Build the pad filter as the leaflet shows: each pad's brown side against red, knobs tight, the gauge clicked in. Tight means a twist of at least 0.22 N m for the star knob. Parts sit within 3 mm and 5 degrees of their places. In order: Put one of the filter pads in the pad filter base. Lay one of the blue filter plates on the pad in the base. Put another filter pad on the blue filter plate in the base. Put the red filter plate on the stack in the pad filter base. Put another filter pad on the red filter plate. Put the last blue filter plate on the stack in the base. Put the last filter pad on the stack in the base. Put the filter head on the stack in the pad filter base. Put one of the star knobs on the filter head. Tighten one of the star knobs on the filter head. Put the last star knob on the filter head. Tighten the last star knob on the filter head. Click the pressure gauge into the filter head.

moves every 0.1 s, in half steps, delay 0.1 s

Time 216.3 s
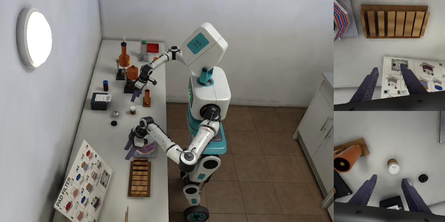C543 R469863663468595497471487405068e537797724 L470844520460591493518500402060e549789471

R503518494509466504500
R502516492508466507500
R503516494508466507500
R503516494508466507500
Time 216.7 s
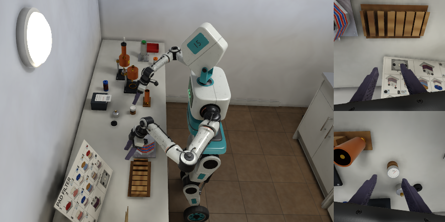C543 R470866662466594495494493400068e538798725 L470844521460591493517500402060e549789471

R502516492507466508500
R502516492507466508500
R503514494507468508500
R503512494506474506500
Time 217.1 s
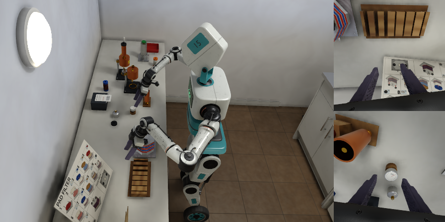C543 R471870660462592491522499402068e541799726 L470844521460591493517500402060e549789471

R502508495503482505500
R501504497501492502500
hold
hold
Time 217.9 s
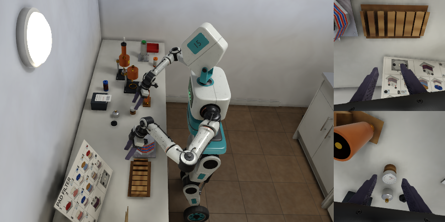C543 R467877658461591489528500404068e539801725 L470844521460591493517500402060e549789471

R483542494
R488532495
R494516497
hold
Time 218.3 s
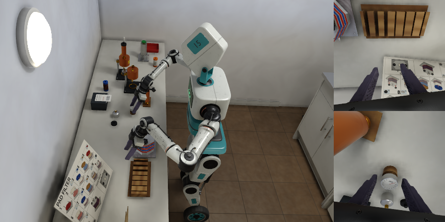C543 R465883657461591489528500404068e537804723 L470844521460591493517500402060e549789471

R498500501
R500500500500500500460
R501500502500500500460
R500500500500500500460
R500500500500500500460
R500500500500500500460
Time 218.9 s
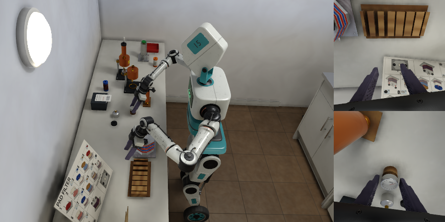C543 R465883658461591489528500404043e537804722 L470844521460591493517500402060e549789471

R500500500500500500490
R500500500500500500490
R500500500500500500490
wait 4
R500474500
R501446497
R508434477
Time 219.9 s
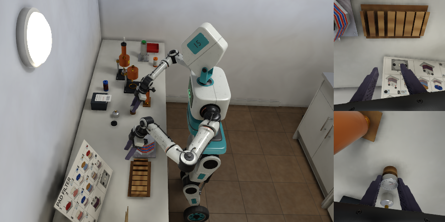C543 R465878657461591488528500404042e537802723 L470844521460591493517500402060e549789471

R517436452
R525440426
R531446412e448488460
R532452406e442492450
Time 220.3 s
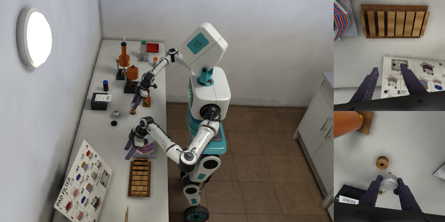C543 R469866645461591489528500404042e530800718 L470844521460591493517500402060e549790471

R534458405e442498441
R535462403e440500430
R534464401500498500500e440496421
R534468401e443492415
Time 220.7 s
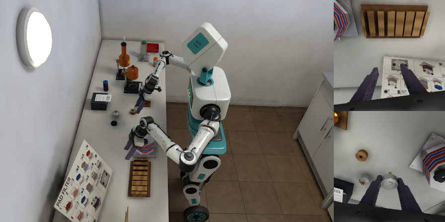C543 R478856622461591489528500404042e516799703 L470844521460591493517500402060e549789471

R536472400e448492407
R536474400e454494402
R536478400e462494400
R536484400e471494395
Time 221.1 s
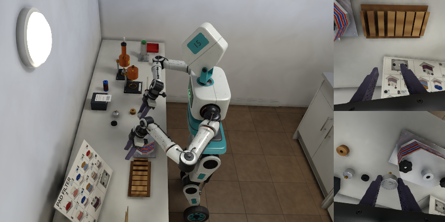C543 R485850602461591489528500404042e506797681 L470844521460591493517500402060e549790471

R535488403e480494394
R529494420
R521498443
R509500472
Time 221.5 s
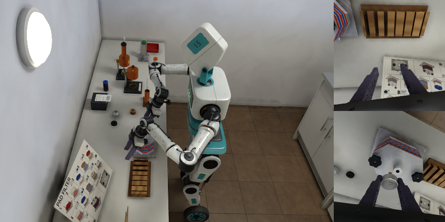C543 R491848583461591489528501404042e503797662 L470844520460591493517500402060e549789471

R502500492
hold
hold
hold
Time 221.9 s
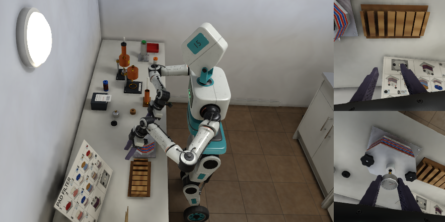C543 R492848581461591489528500404042e503797662 L470844521460591493517500402060e549789471

hold
R500504500
R500510500500502500500
R498512501
R497512499
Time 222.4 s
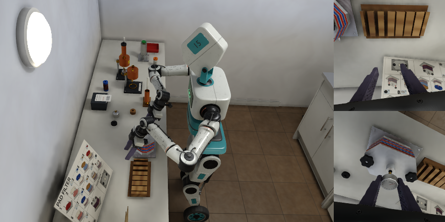C543 R492850581461591489527500404042e503798661 L470844521460591493517500402060e549789471

R500512500
R500510500
R500510500
R500510500
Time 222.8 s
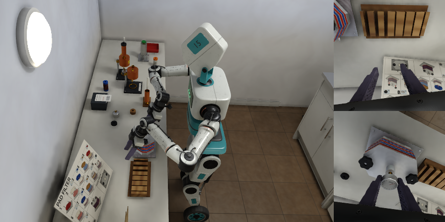C543 R492853581461591489527500404042e504799662 L470844521460591493517500402060e549789471

R500512500
R500512500
R500512500
R500510500
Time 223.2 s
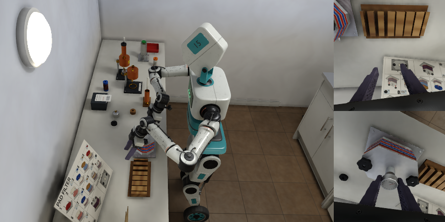C543 R492855581461591489527500404042e504800662 L470844521460591493517500402060e549789471

R501510502
R501510502
R501516502
R501520502
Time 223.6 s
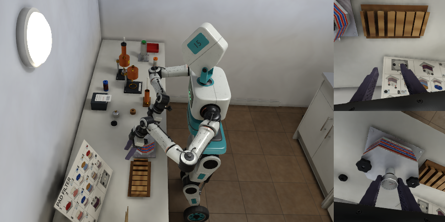C543 R492856581460591488527500404042e504801662 L470843521460591493517500402060e549789471

R501524502
R501530502
R501534502
R501538502
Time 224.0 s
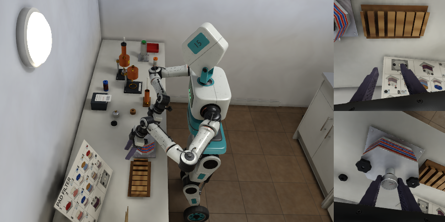C543 R492856581458590488527500404042e504802662 L470843521460591493517500402060e549789471

R498502501501500497500
hold
hold
hold
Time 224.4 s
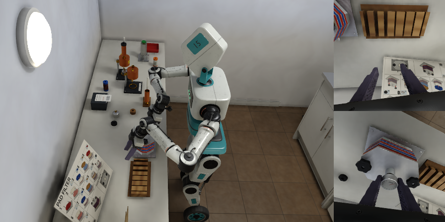C543 R492856581460591488527500404042e504802662 L470844521460591493517500402060e549790471

hold
hold
R501498502501500497500
R501494502
hold
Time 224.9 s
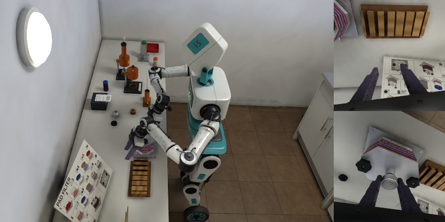C543 R492856581460591489527500404042e504801662 L470844520460591493517500402060e549790471

hold
R501498502
hold
hold
hold
R500500500
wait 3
R500500500500500500525
hold
hold
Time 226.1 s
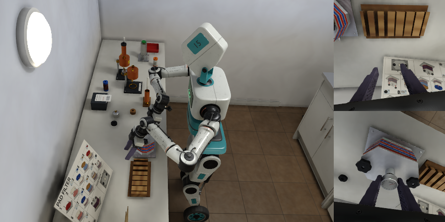C543 R492856581461591489527500404042e504802662 L470844521460591493517500402060e549789471

hold
hold
hold
hold
R505488502
